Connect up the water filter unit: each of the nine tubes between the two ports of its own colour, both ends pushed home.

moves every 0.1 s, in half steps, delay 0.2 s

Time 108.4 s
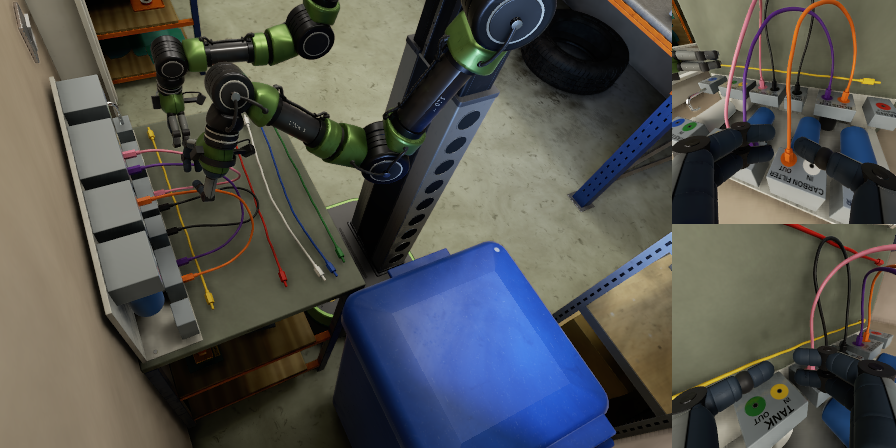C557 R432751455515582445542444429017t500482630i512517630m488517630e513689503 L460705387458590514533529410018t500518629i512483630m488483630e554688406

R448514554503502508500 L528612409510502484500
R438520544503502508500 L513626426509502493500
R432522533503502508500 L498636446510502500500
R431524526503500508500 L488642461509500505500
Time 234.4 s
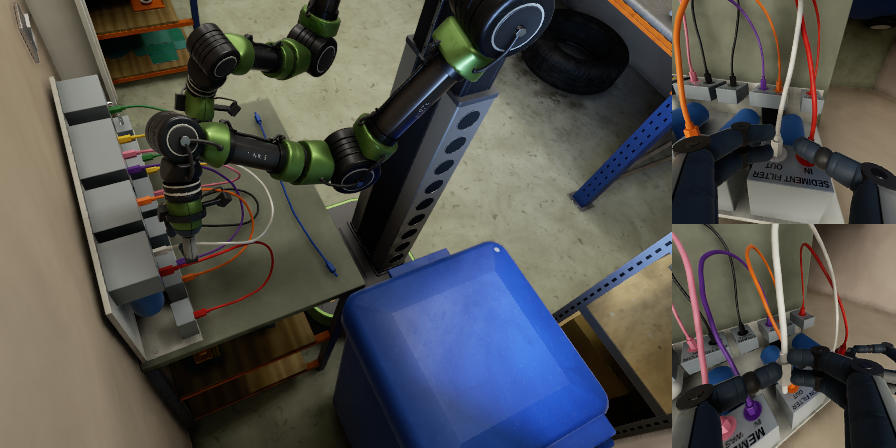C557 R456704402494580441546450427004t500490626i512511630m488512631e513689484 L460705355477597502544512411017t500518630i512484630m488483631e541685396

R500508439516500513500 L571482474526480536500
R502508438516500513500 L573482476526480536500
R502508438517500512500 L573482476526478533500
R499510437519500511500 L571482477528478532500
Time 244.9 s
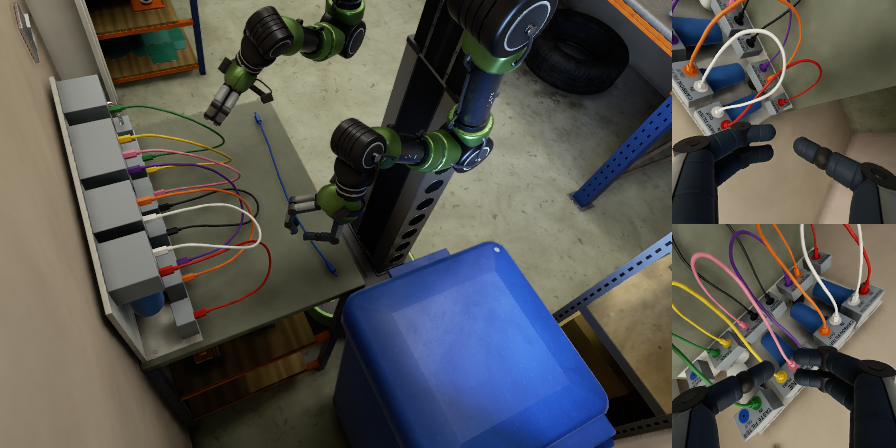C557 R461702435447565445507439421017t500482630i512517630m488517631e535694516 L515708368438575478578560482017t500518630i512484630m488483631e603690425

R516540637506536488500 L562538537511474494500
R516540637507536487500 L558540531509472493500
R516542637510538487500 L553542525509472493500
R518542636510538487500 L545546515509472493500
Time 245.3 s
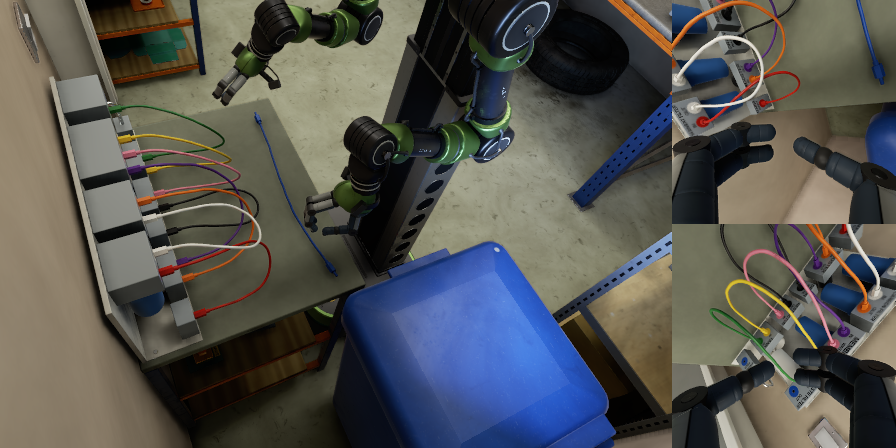C557 R463709458442570458487441420017t500482630i512517630m488517631e546691527 L525714374444578473582558497017t500518630i512484630m488483631e614686429

R521546634510540484500 L539550505509474493500
R530554619508542484500 L529554492508474491500
R545564597504544482500 L521558478508474491500
R562574556499542483500 L510560467508476491500
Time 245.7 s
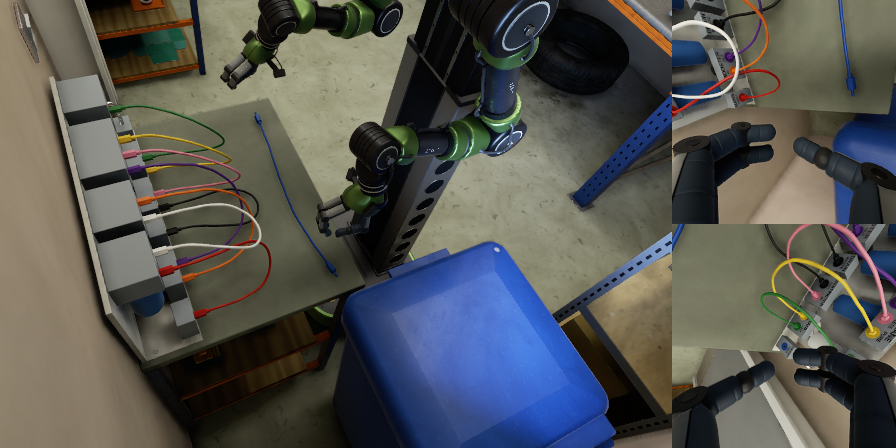C557 R466716479441576474465447423017t500482630i512517630m488517631e559687531 L532722375451582469583554512017t500518630i512484630m488483631e618683432

R576582506494540482500 L499560457508478491500
R584580462490534485500 L493556452507480492500
R585576433489528489500 L489548453505484493500
R577564427490522490500 L488540459503486495500
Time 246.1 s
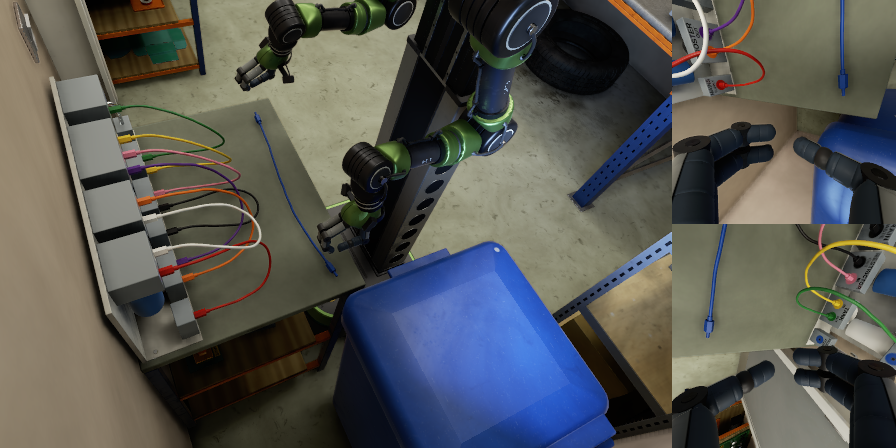C557 R477728484444581485444449434017t500482630i512517630m488517631e562684538 L533732369459585467583549525017t500518630i512484630m488483631e611686432

R564550432491516492500 L488530466502490496500
R546534449493510495500 L491520476
R528518468496506495500 L496510485500496497500
hold
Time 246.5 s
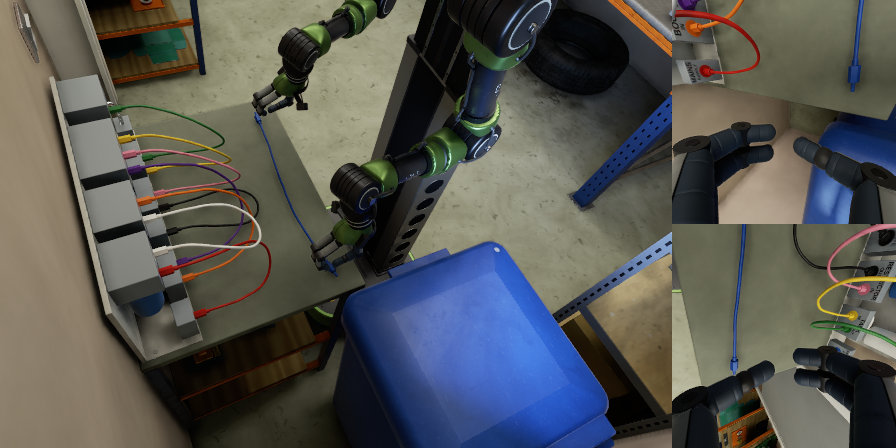C557 R488737474445583488436449443017t500482630i512517630m488517631e551685544 L531738363464587466583547531017t500518630i512484630m488483631e604689429

hold
R502500499 L501500502
hold
hold
hold
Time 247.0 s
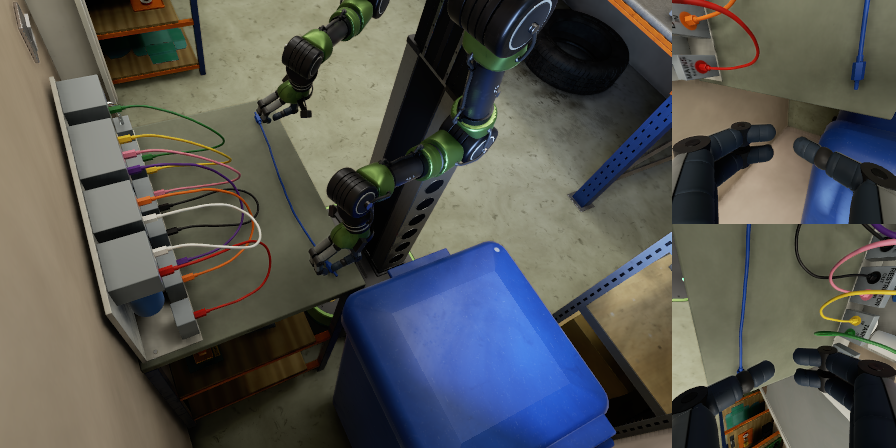C557 R490738472446583488434450444017t500482630i512517630m488517631e550685544 L531738362465587466583546532017t500518630i512484630m488483631e603689429

R499500498 L499500498
R498502497 L500502497
hold
hold
L500500500
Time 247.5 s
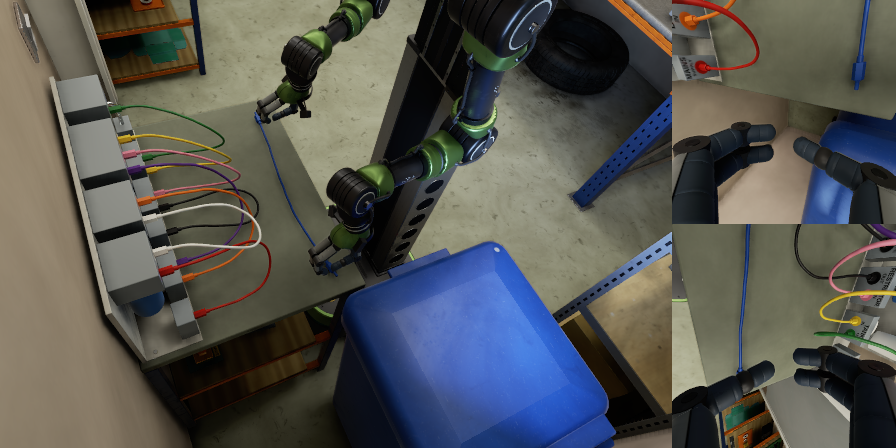C557 R489739472446583488434450444017t500482630i512517630m488517631e550685544 L531738362465587466583546532017t500518630i512484630m488483631e603689429

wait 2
B500497500
B498489500
B496476499
R499500506 B493463498
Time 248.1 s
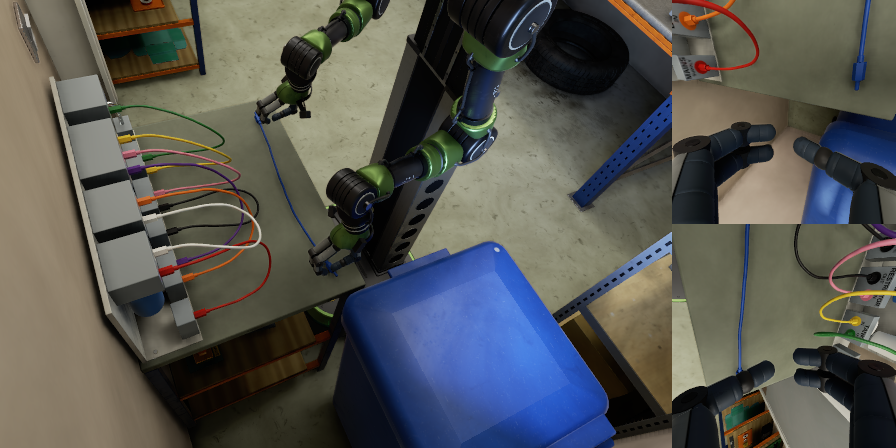C557 R489739472446583488434450444017t500482630i512517630m488517631e549685545 L530739363465587466583546532017t500518630i512484630m488483631e602689430

B491451498
B489443498
R501500507498500501500 B488439498
B488439498
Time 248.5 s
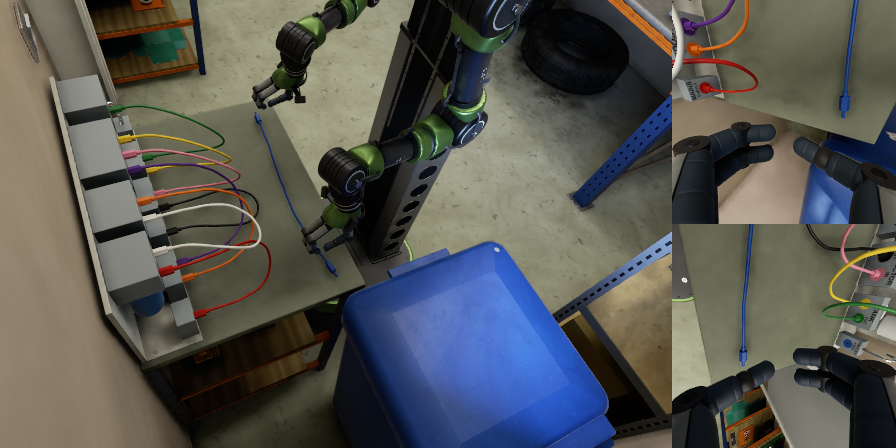C557 R483739492446584488434450444017t500482630i512517630m488517631e545685564 L524739382465587466583546532017t500518630i512484630m488483631e597689448

R502498496 B489442498
B491448498
B492457498
B494468499
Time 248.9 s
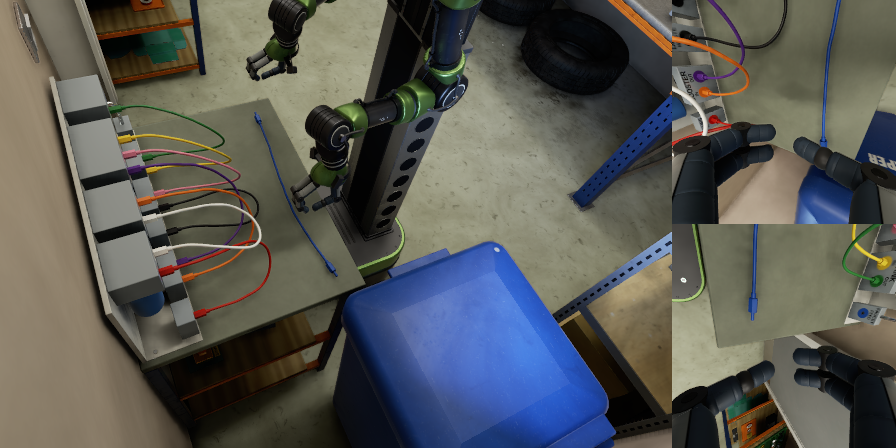C557 R477739517446583488434449445017t500482630i512517630m488517631e538685588 L517738407465587466583546531017t500518630i512484630m488483631e590689472

B497481499
hold
hold
hold
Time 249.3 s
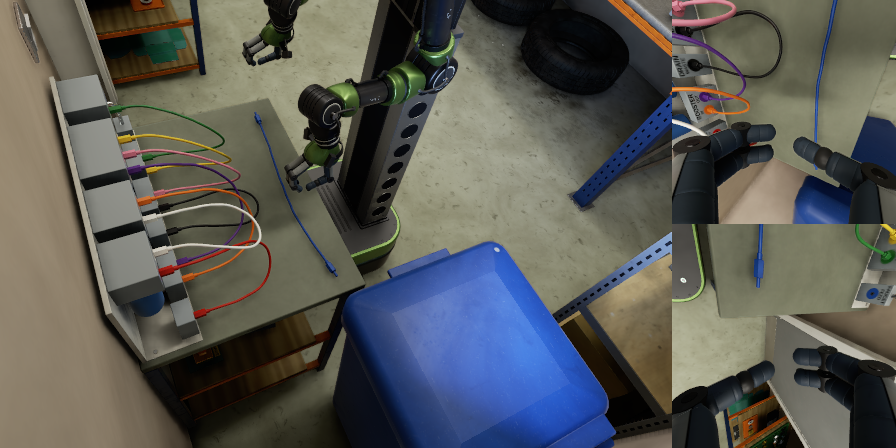C557 R474739526446583488434449445017t500482630i512517630m488517631e535685597 L514738417464587466583546531017t500518630i512484630m488483631e587689481

hold
hold
hold
hold
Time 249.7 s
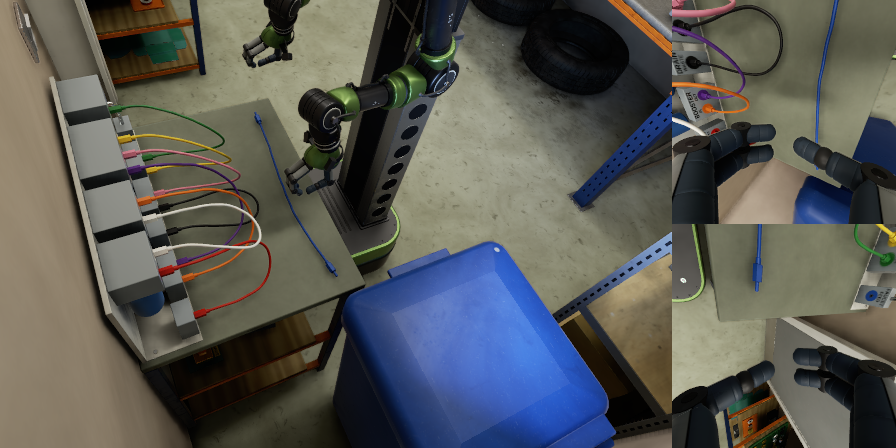C557 R475739524446583488434449445017t500482630i512517630m488517631e536685597 L514739415464587467583546531017t500518630i512484630m488483631e588689481

hold
hold
hold
R501506492499502498500 L502508483500496497500
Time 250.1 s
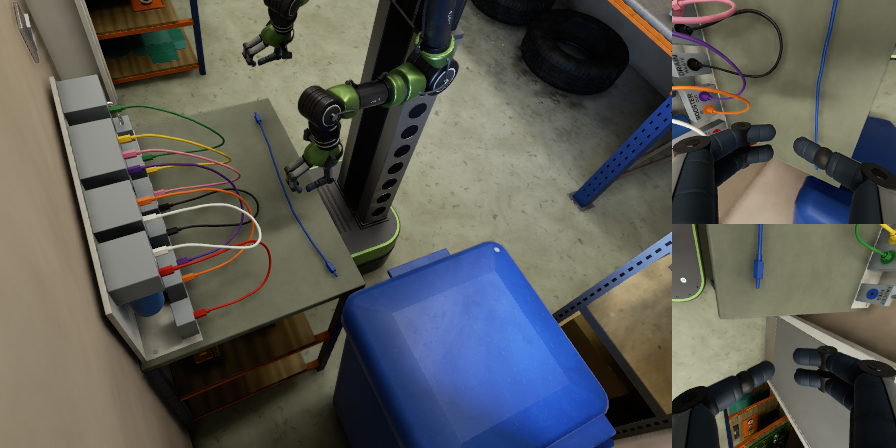C557 R474739525446583488434449445017t500482630i512517630m488517631e536685597 L514738416464587466583546531017t500518630i512484630m488483631e588689481

R503514485496506495500 L505516468499492496500
R505524473494510489500 L518528445500486490500
R506530462493512485500 L533536428500484487500
R507538451494514482500 L550542415502480483500
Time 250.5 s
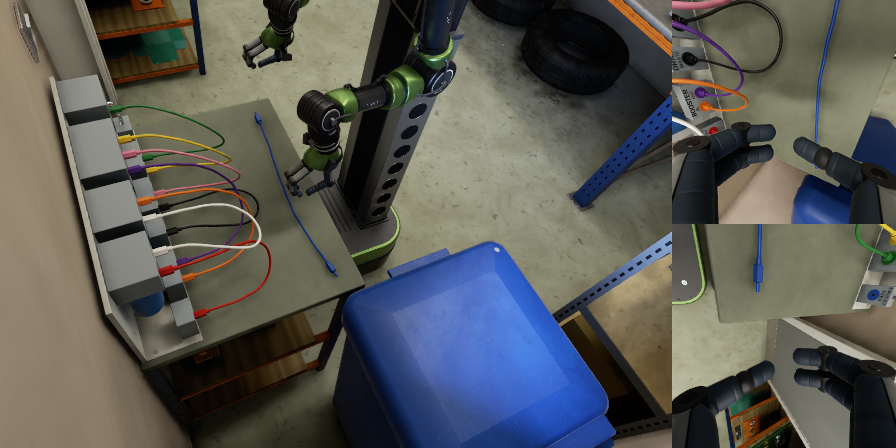C557 R475740523447584488431450447017t500482630i512517630m488517631e535686595 L515741411467588465583544534017t500518630i512484630m488483631e584690480

R508544445494516479500 L564544409504480482500
R510550441494518477500 L569544407505478481500
R510550441494520477500 L572544407504480479500
R510546444496518475500 L572542410505480478500
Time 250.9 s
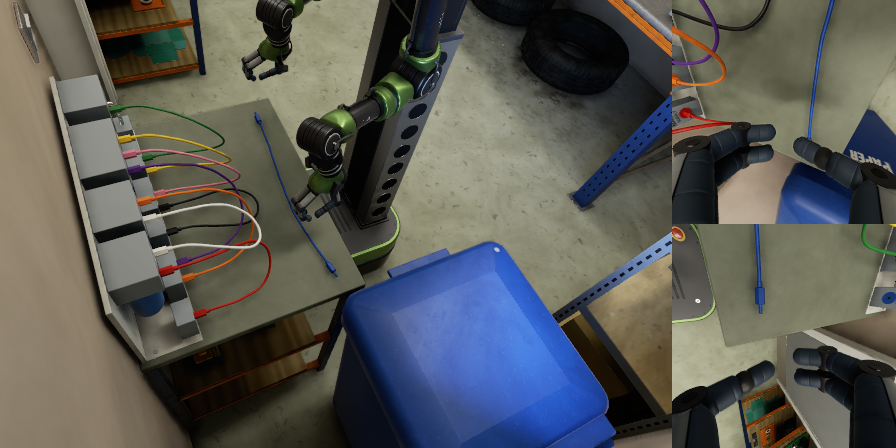C557 R476747515455589490422456455017t500482630i512517630m488517631e531690588 L524748397479591464583536543017t500518630i512484630m488483631e575692477

R508540453495516478500 L567538414507482479500
R506532462498512481500 L557532427506484482500
R506522472500510487500 L544524445506488485500
R505514483501506492500 L528514468503492490500
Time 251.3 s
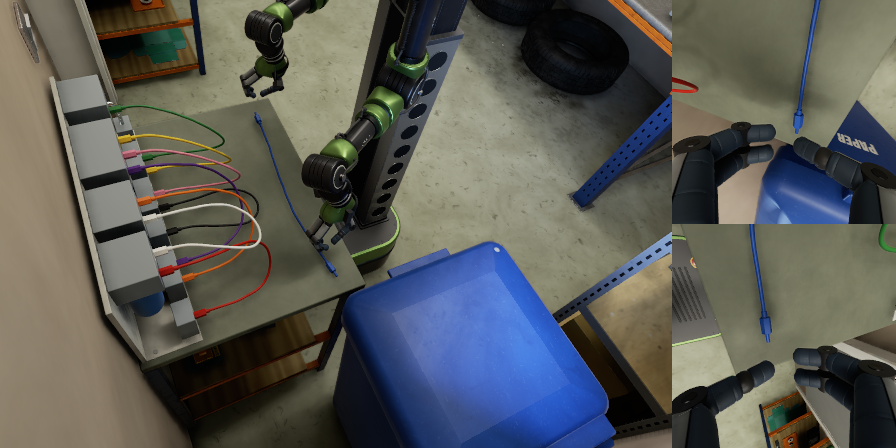C557 R478754507466594492413465464017t500482630i512517630m488517631e526692579 L535754384493594466581525553017t500518630i512484630m488483631e567694468

R502506493
hold
hold
hold
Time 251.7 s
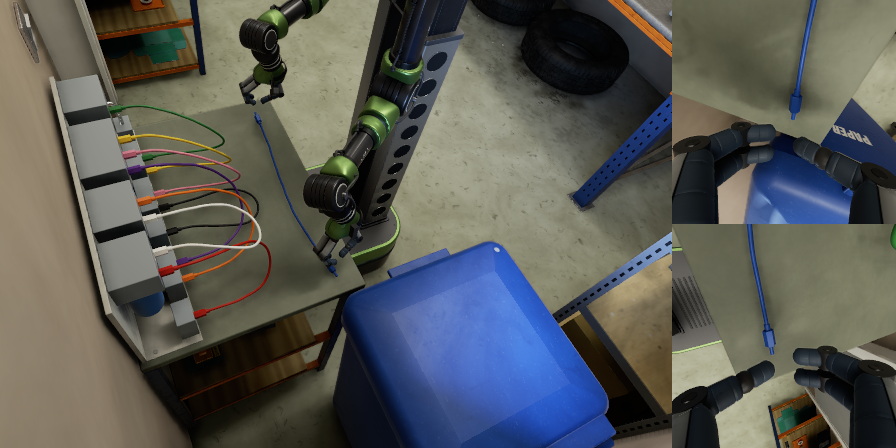C557 R478756505469595493411469466017t500482630i512517630m488517631e525693576 L539756379498595468580521556017t500518630i512484630m488483631e565694464

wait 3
R502500503
R504500505
hold
hold
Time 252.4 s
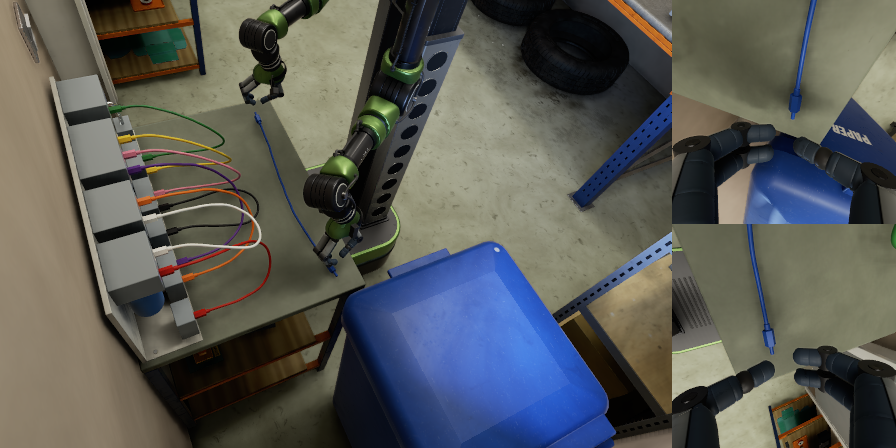C557 R478756505469595493411469466017t500482630i512517630m488517631e525693576 L539756379498594467580521556017t500518630i512484630m488483631e565694464

hold
hold
R503520495505500496500t500498500i500502500m500502500 L498514504503502498500t500502500i500497500m500498500
R505542491511500494500 L495528507506506495500
R506566482521498488500 L491550512511510491500t500502500
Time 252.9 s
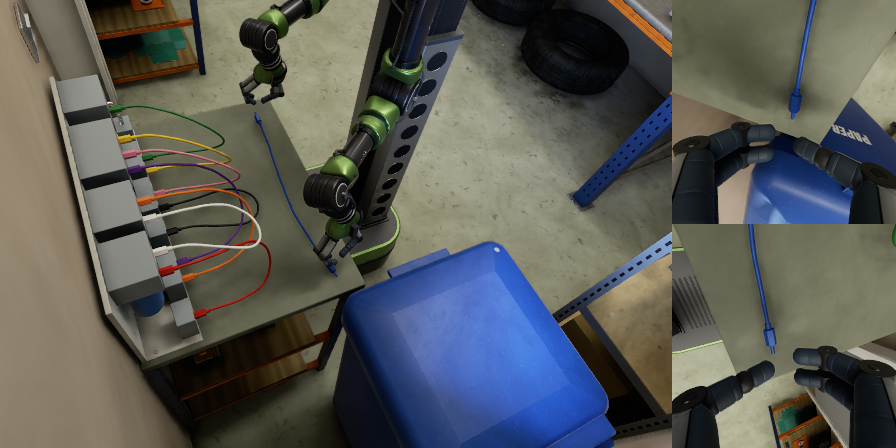C557 R478757505469595493411469466018t500482630i512517631m488517631e525693576 L539757379498595468580521556018t500518630i512483630m488483631e565694464

R505576481527498486500 L488564514514512489500
R505570483529498485500 L488568514514512489500
R503554490523500487500 L491564512513510490500
R502536496517500489500 L495552509
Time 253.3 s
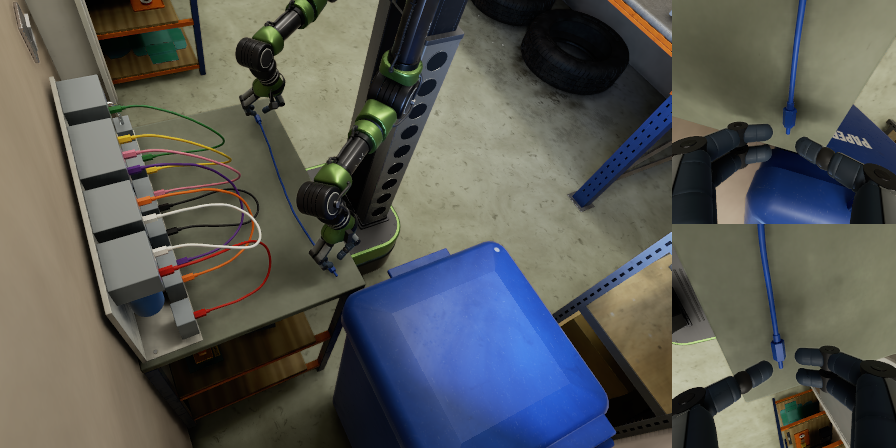C557 R479768503476597506410480462021t500480630i512519631m488519631e518694567 L537766381502597474584513552022t500520630i512481630m488481631e563694461

R502524499514500492500 L498540507
hold
R501506502
Rt500499500 L501502502
